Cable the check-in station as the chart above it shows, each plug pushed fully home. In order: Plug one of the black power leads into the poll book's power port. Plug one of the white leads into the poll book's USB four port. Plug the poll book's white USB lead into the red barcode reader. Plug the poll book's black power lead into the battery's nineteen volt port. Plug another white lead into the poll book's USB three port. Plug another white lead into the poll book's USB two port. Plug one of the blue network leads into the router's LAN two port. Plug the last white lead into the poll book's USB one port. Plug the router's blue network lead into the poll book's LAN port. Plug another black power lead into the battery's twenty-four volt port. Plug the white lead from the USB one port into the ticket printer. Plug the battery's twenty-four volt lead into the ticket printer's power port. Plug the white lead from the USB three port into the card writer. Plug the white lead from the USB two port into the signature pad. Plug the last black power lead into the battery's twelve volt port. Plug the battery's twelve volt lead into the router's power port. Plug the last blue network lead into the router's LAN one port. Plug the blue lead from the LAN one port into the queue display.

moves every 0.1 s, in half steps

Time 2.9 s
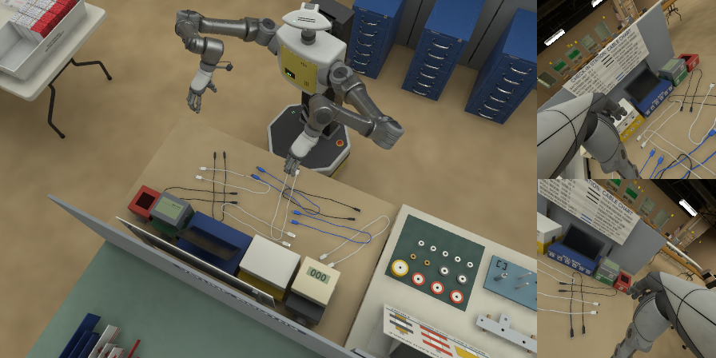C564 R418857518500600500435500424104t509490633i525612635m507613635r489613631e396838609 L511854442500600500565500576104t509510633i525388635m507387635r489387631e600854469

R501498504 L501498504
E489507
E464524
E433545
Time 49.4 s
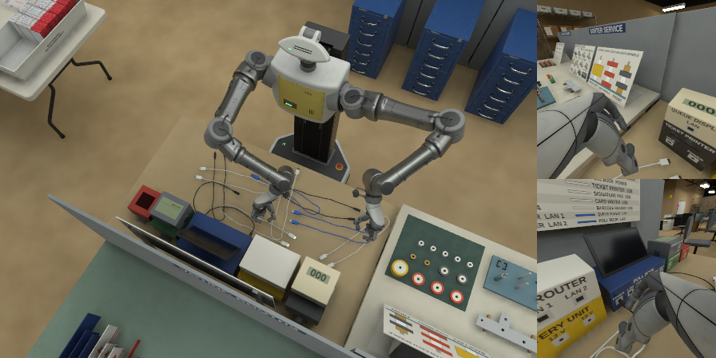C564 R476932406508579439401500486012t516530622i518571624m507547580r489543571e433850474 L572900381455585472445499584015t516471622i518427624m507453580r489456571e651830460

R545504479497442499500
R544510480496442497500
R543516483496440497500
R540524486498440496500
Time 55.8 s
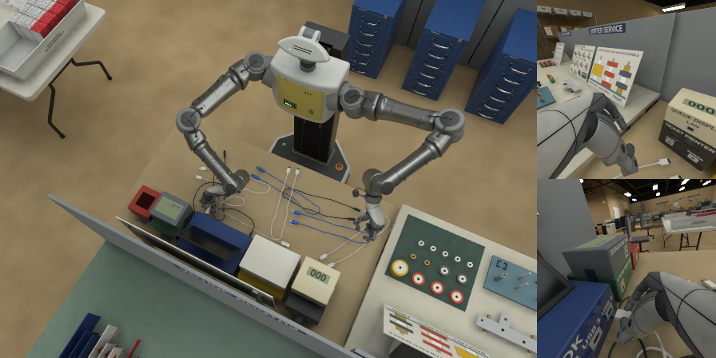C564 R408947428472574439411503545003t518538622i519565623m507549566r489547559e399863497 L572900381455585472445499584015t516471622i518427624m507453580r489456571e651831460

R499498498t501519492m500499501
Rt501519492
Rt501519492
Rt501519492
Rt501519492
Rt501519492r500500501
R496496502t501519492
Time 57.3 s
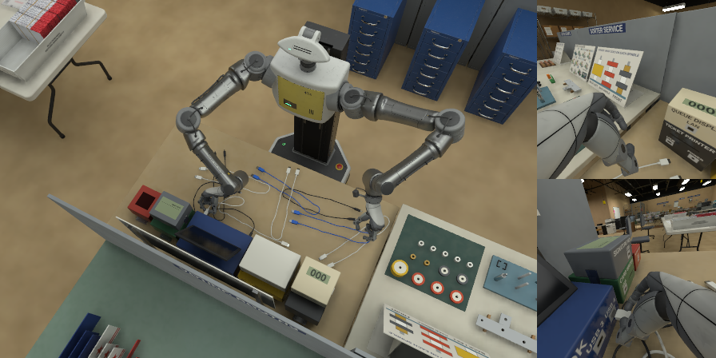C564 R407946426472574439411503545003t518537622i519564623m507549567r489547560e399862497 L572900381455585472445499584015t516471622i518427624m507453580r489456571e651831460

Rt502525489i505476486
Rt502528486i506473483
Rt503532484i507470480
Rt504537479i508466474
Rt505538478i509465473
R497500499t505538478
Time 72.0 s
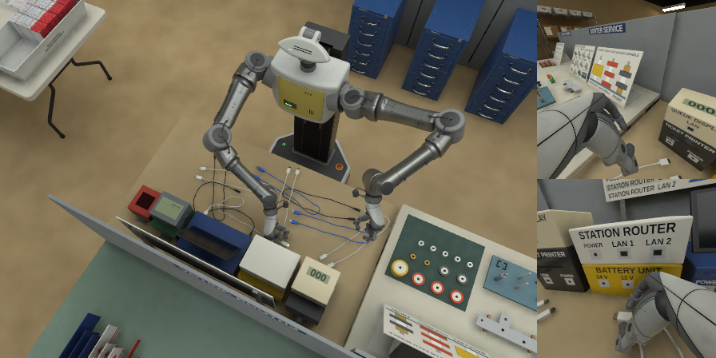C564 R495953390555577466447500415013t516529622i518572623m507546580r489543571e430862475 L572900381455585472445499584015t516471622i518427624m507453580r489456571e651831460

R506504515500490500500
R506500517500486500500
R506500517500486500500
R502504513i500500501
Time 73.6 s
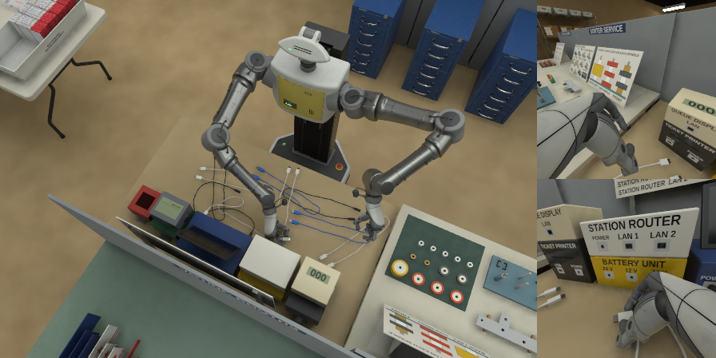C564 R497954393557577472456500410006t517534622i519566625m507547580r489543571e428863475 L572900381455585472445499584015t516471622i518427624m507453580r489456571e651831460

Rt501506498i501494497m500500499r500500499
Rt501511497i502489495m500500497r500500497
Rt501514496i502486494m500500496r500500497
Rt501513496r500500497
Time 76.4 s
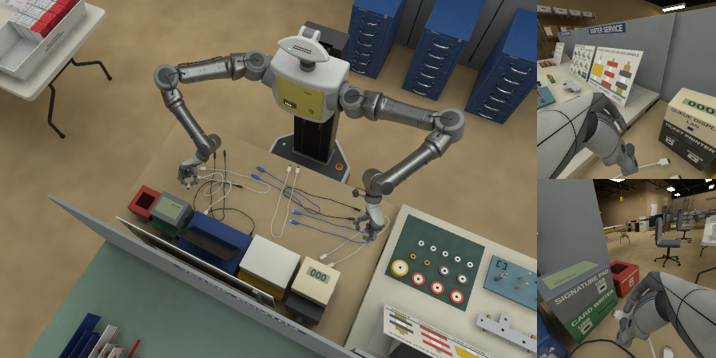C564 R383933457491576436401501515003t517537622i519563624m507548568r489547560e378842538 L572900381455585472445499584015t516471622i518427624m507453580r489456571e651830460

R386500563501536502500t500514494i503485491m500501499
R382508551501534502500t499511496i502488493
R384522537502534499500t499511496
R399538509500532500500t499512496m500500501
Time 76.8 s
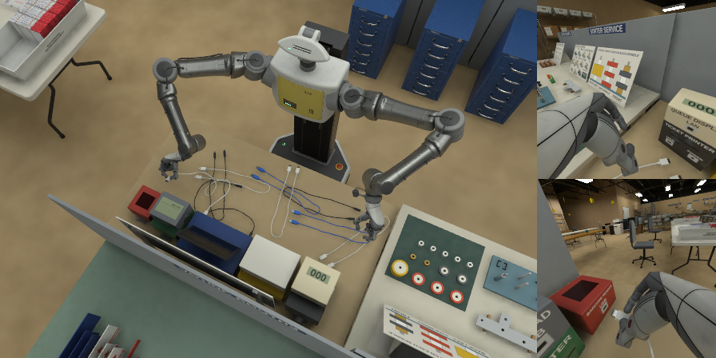C564 R358937467475577441408501539004t517536623i519562624m507549567r489547560e375843547 L572900381455585472445500584015t516471622i518427624m507453580r489456571e651830460

R423552481501528502500t500515494i503486492
R450554465501518502500t500518492i504483490m500499501e509542435
R471548461t500520491i504481489
R486528473t500523490i504479487
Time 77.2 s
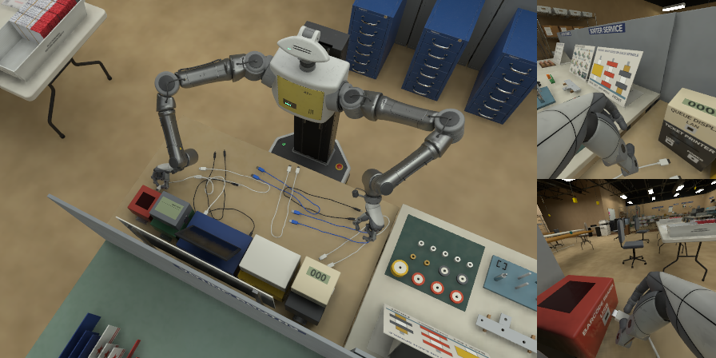C564 R347948459469577444413500549003t517536623i519562624m507549568r489547560e376851537 L572900380456585472445499584015t516471622i518427624m507453580r489456571e651830460

R498510492t500525488i505477485
Rt500524489i504478486
R503498501t499518492i502484490m500500499
Rt498513495i501489494m500501498r500500499
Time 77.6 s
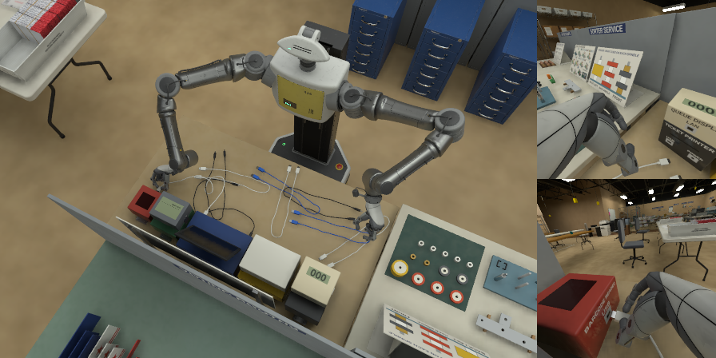C564 R347948459469576444413500549002t517536623i523562624m507549567r489547560e377852536 L572900381455585472445500584015t516471622i518427624m507453580r489456571e651830460

Rt498511495i500490494m500501499
Rt498511496i499491495
R502500499t498511495i501489494r500500501
Rt498512495m500499501
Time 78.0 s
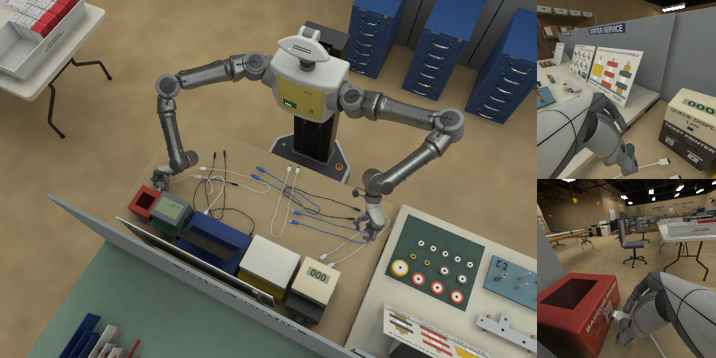C564 R348949458469576444413500548004t517536623i520562624m507549567r489547560e377852535 L572900381456585472445499584015t516471622i518427624m507453580r489456571e651830460

Rt497512495
R501498502t498512495
Rt497512495
Rt497512495
Rt497512495
Rt497512495
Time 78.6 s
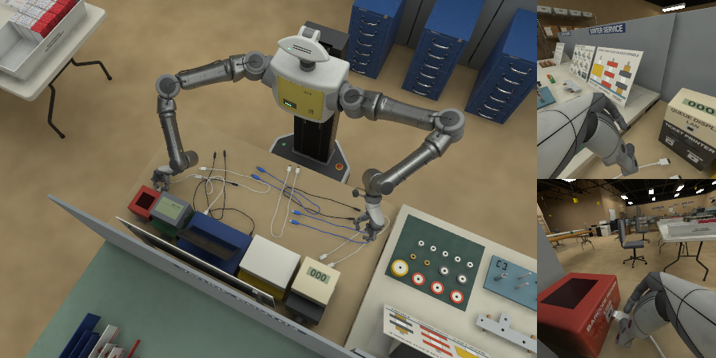C564 R348949458469576444413500548003t517536622i519562624m507548567r489547560e377852535 L572900381456585472445499584015t516471622i518427624m507453580r489456571e651830460

R500498500t497512495
Rt496512495
Rt496512495
Rt496512495
Rt496512496
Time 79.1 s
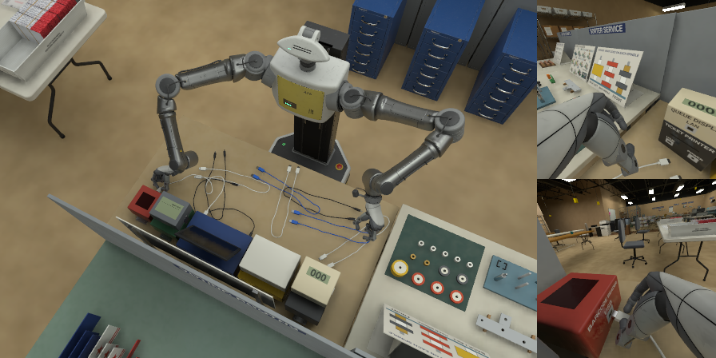C564 R348949458469576444413500548004t517536622i519562624m507548567r489547560e377853535 L572900381455585472445499584015t516471622i518427624m507453580r489456571e651830460

Rt496512496
Rt496512495
Rt496512495
R500498504t496512495
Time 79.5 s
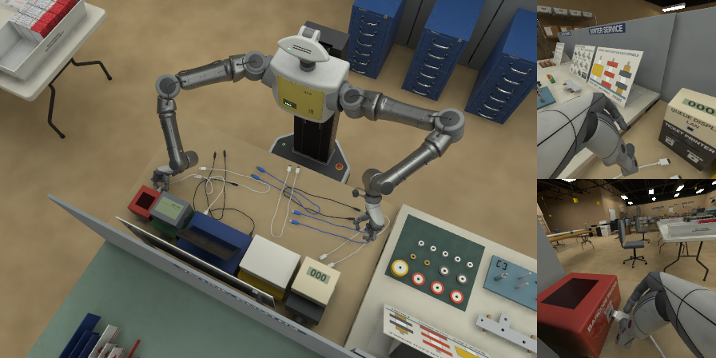C564 R348949458469576444413500548004t517535622i519562624m507548567r489547560e377853535 L572900381456585472445499584015t516471622i518427624m507453580r489456571e651830460

Rt496512495
Rt496512495
Rt496512495
Rt496512496
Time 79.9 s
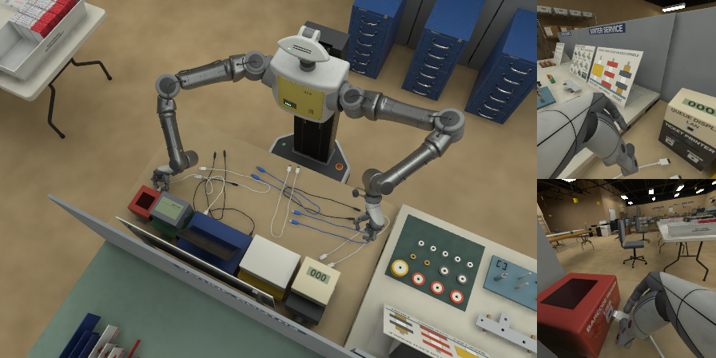C564 R348949458469576444413500548004t517535622i519562624m507548567r489547560e377852535 L572900381456585472445499584015t516471622i518427624m507453580r489456571e651830460

Rt496512496
R506498515500504500500t496512496
R515498533500512500500t496512495
R512498554500520500500t496512495
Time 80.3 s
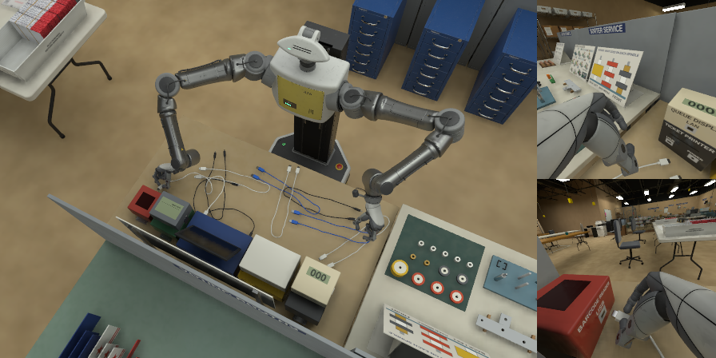C564 R349948463466576445415500553004t517535622i519562624m507548567r489547560e377852536 L572900381455585472445499584015t516471622i518427624m507453580r489456571e651830460

R503498568500528500500t496514494i503487493
R490504568500532500500t496517493i503485491
R481512559500530500500t496519492i502483489
R483522540500520500500t497521491i501482489
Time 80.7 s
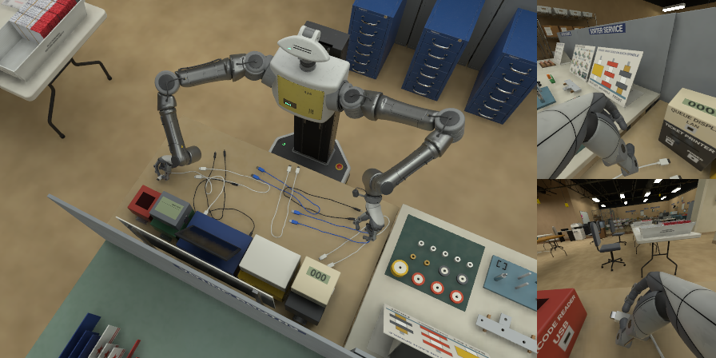C564 R347950476455576454428500570003t517536622i523562623m507548567r489547560e376853540 L572900381455585472445499584015t516471622i518427624m507453580r489456571e651830460

R489528519500510500500t496517493i499486492
R498522505t495512496i499491495m500501499r500500499
Rt495512496i502489494
Rt496514495i503486493m499500500
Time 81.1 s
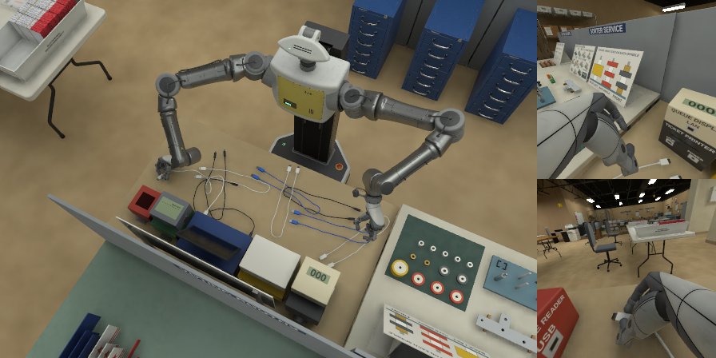C564 R346953477454576455430500571004t517536622i519563623m507549567r489547559e376856539 L572900381455585472445499584015t516471622i518427624m507453580r489456571e651830460

Rt496516494i503484491m500500501r500500501
R499500503t496519492i503482489
Rt496519492
Rt496519492
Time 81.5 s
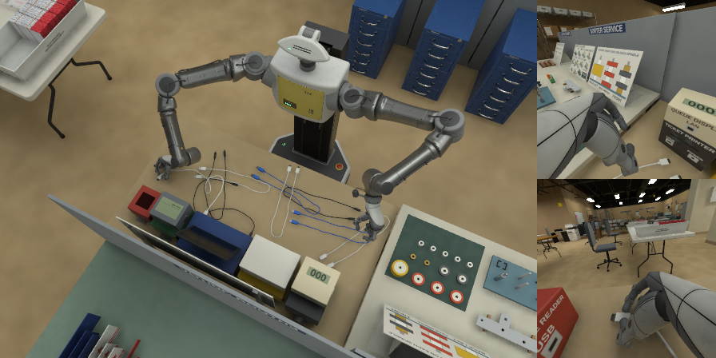C564 R346953478454576455430500571003t517536622i523562623m507549568r489547560e376856540 L572900381456585472445499584015t516471622i518427624m507453580r489456571e651830460

Rt496519492i500484491
Rt496519492i499485491
Rt496519492i501484490
Rt496519493i502483490
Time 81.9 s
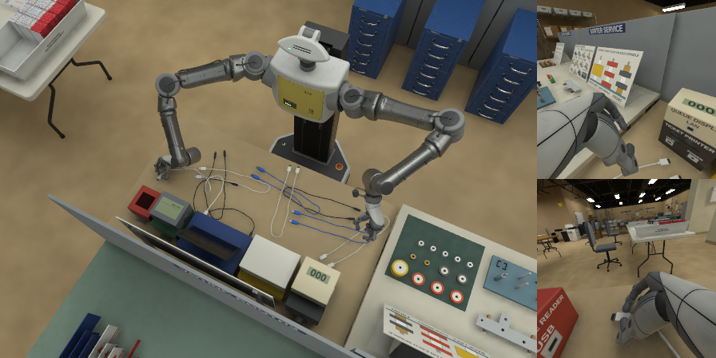C564 R346953478454576455430500571004t517536622i519563624m507549568r489547560e376856540 L572900381455585472445499584015t516471622i518427624m507453580r489456571e651830460

Rt496518493
R501500502t496519492i504481488
Rt496519492i504481489
Rt497512495i503487493
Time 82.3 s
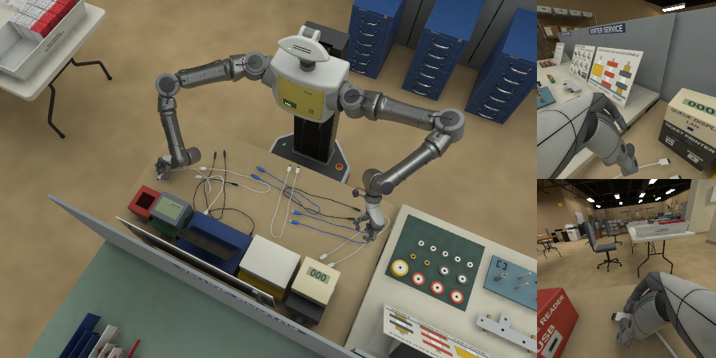C564 R346953478454576455430500571003t517536622i520563624m507549568r489547560e376856540 L572900381455585472445499584015t516471622i518427624m507453580r489456571e651830460

Rt499503499i500497499
Rt500499500i499501500
hold
Rt500498500i499502500
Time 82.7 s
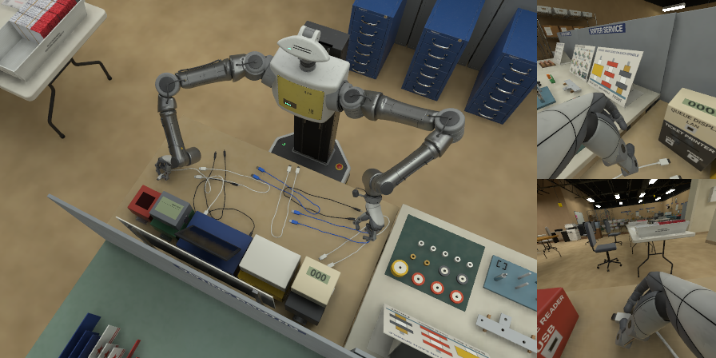C564 R346953478454576455430500571005t517535622i519563624m507549568r489547560e376856540 L572900381455585472445499584015t516471622i518427624m507453580r489456571e651830460

Ri499502500
Rt499496500i499505500
Rt499493500i499509500m500499505r500498504
Rm500499506r500499506
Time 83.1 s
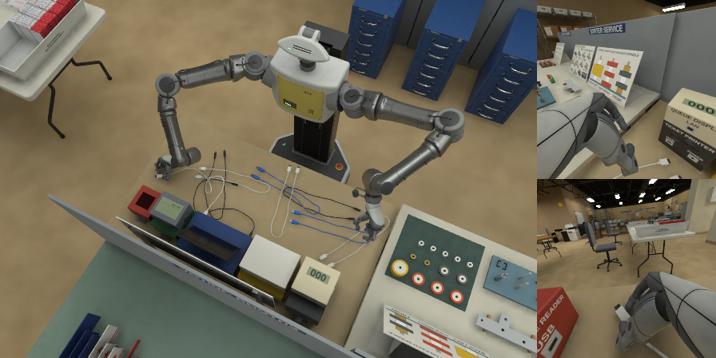C564 R346953478454576455430500571014t516530622i518571624m507548571r489545563e376856540 L572900381456585472445499584015t516471622i518427624m507453580r489456571e651830460

Rm500500506r500499506
Rt500499500m500500506r500499506
Rm500499505
Rt500501500m500499505r500499503
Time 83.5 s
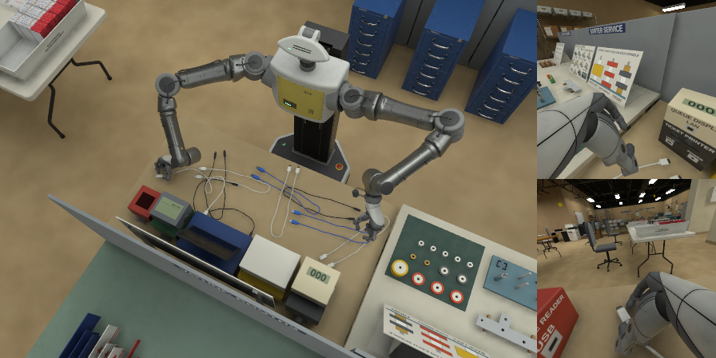C564 R346953478454576455430500571016t516528622i517573624m507548578r489544570e376856540 L572900381456585472445499584015t516471622i518427624m507453580r489456571e651830460

hold
Rr500499501
hold
R501496502
R501488502
R505478506
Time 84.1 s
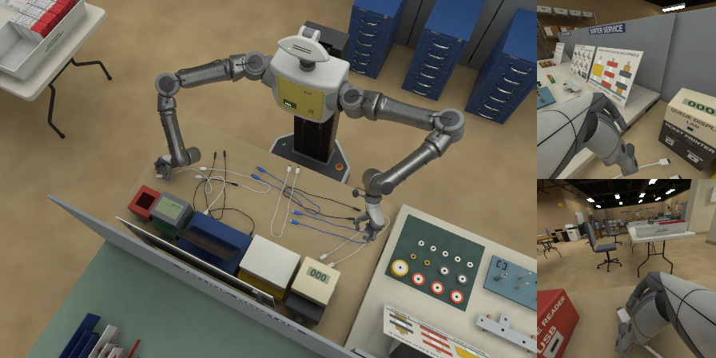C564 R346952478454576455430500571016t516528622i518573624m507547580r489543571e375855540 L572900381456585472445499584015t516471622i518427624m507453580r489456571e651830460

R519468519
R528466528
R519478519
hold
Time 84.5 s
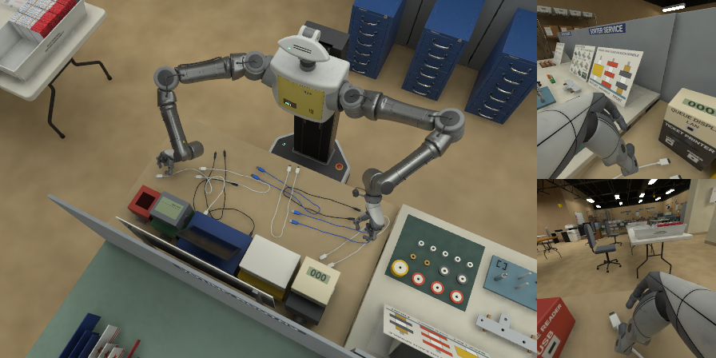C564 R350946482454576455430500571016t516528622i518574624m507547580r489543571e375851544 L572900381455585471445500584015t516471622i518427624m507453580r489456571e651830460

hold
hold
hold
R502498499500512500500t500501500i500499500
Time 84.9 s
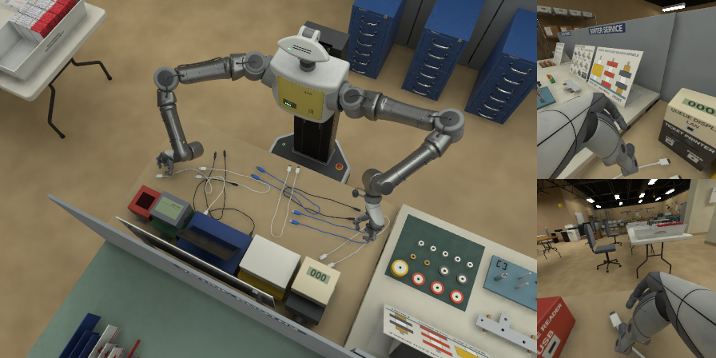C564 R350947481454576455431500572016t516528622i518573624m507547580r489543571e375851544 L572900381456585472445499584015t516471622i518427624m507453580r489456571e651830460

R503498496500526500500t500503499i500497499
R504500491500538500500t500508498i501492497m500500498r500501498
R505500488500544500500t500501500i500499500m499500500r500500501
R504498487500548500500r500500501
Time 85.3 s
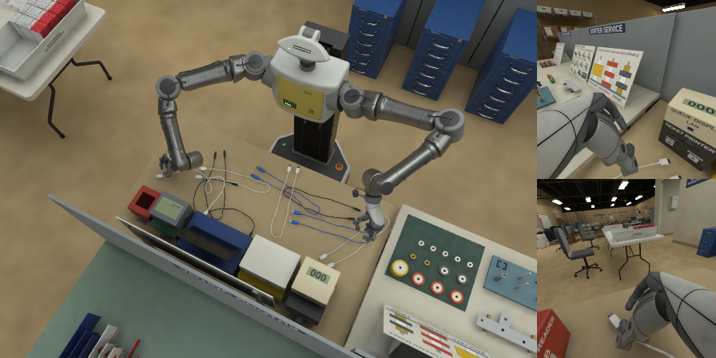C564 R350947480443576470454500589010t517532621i518570623m507547579r489543571e377855536 L572900381456585472445499584015t516471622i518427624m507453580r489456571e651830460

R503498489500548500500m500500501
R503500492500540500500
R501500493500532500500t500499500
R501498497500518500500
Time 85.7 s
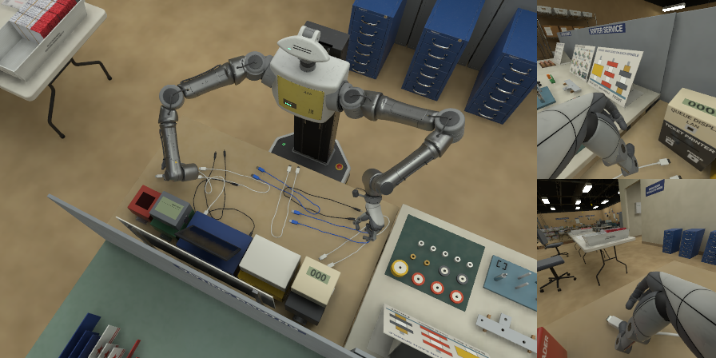C564 R350947478437577487480500598013t516530622i518571624m507547580r489543572e380861527 L572900381456585472445500584015t516471622i518427624m507453580r489456571e651830460

R500498500
hold
hold
R481516498
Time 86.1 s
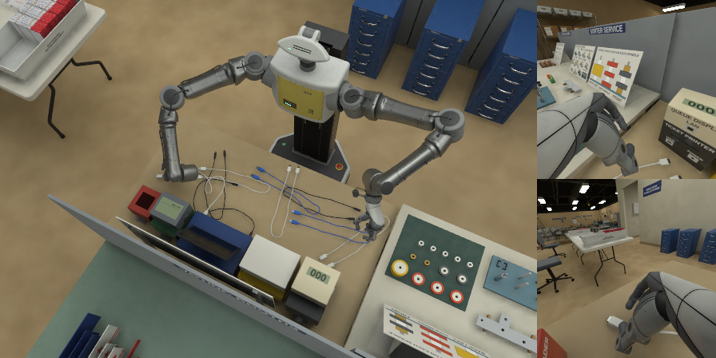C564 R350947478437577487481500598013t516530622i518571624m507547580r489543572e380861526 L572900381455585472445499584015t516471622i518427624m507453580r489456571e651830460

R464534496
R472538499
R487528502
R496514502
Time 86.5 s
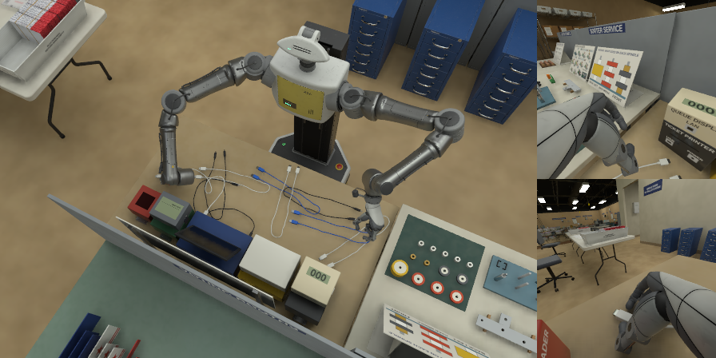C564 R345954477437577488481500598013t516530622i518571624m507547580r489543572e381866524 L572900381456585472445499584015t516471622i518427624m507453580r489456571e651830460

hold
hold
hold
R499502503t500501500i500498500
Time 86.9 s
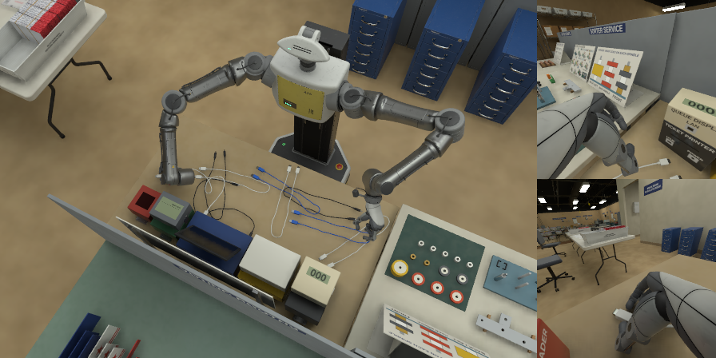C564 R345954477437577487481500598013t516530622i518571624m507547580r489543572e381866524 L572900381455585472445499584015t516471622i518427624m507453580r489456571e651830460

R499504503t501504500i501495500
hold
Rt500504500i500495500
Rt500504500i500495500
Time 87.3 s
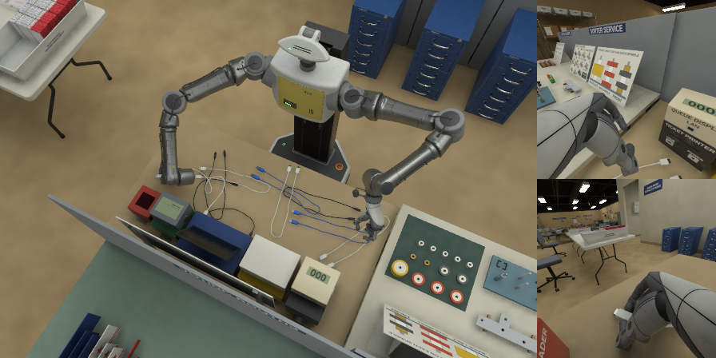C564 R345955477437576487481500598007t517533622i518566624m507547580r489543572e381866524 L572900381455585472445499584015t516471622i518427624m507453580r489456571e651830460

hold
Ri501496498r500500499
R498504501t501509498i502491496m500500497r500500497
Rt501513496i502487494
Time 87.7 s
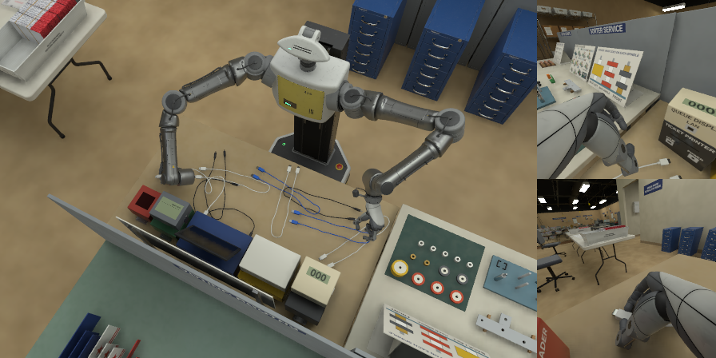C564 R345955477437577487481500598004t517535621i519564623m507547578r489544570e381867524 L572900381455585472445499584015t516471622i518427624m507453580r489456571e651830460

Rt501512497m500500496r500500497
Rt501515495i503485493m500500497r500500497
Rt502520493i504481490m500500497r500500497
Rt502520493m500500497r500500497
